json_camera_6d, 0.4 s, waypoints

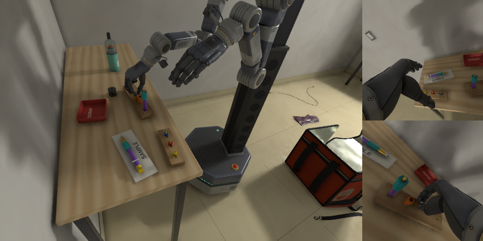R -202 -127 837, -13 73 67, -88 23 -41, 2, tips 15 38 124, 23 53 124, 7 56 124, -10 43 56, -22 42 51. L 14 -137 580, -41 68 60, 64 -26 73, 96, tips 15 12 123, 21 -106 124, 4 -106 125, -13 -107 122, -28 -104 102. Base. Camera 1323, 7 -75 -66
{"right": {"position": [-0.202, -0.127, 0.837], "rotation": [0.456, 0.643, -0.615, -0.881, 0.229, -0.414], "gripper": 0.002, "thumb": [0.015, 0.038, 0.124], "index": [0.023, 0.053, 0.124], "middle": [0.007, 0.056, 0.124], "ring": [-0.010, 0.043, 0.056], "little": [-0.022, 0.042, 0.051]}, "left": {"position": [0.014, -0.137, 0.580], "rotation": [-0.648, -0.687, 0.329, 0.639, -0.256, 0.725], "gripper": 0.096, "thumb": [0.015, 0.012, 0.123], "index": [0.021, -0.106, 0.124], "middle": [0.004, -0.106, 0.125], "ring": [-0.013, -0.107, 0.122], "little": [-0.028, -0.104, 0.102]}, "base": [0.000, 0.000, 0.000]}

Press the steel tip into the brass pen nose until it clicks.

{"right": {"position": [-0.202, -0.124, 0.839], "rotation": [0.424, 0.653, -0.628, -0.898, 0.214, -0.384], "gripper": 0.000, "thumb": [0.015, 0.051, 0.119], "index": [0.023, 0.051, 0.124], "middle": [0.005, 0.047, 0.120], "ring": [-0.010, 0.042, 0.056], "little": [-0.021, 0.041, 0.051]}, "left": {"position": [0.014, -0.137, 0.580], "rotation": [-0.648, -0.686, 0.329, 0.639, -0.255, 0.725], "gripper": 0.096, "thumb": [0.015, 0.012, 0.123], "index": [0.021, -0.106, 0.124], "middle": [0.004, -0.106, 0.125], "ring": [-0.013, -0.107, 0.122], "little": [-0.028, -0.104, 0.102]}, "base": [0.000, 0.000, 0.000]}
